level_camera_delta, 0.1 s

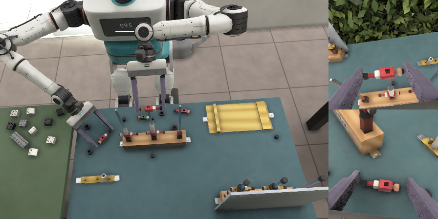R -335 1103 461, 56 71 -42, -60 0 -80, 95. L -83 798 439, 4 71 -70, -100 0 -5, 82. Base. Camera 1835, -4 88 47, 100 4 0

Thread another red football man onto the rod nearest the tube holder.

R500512500500500500460 L500540500500500500490 B500500500
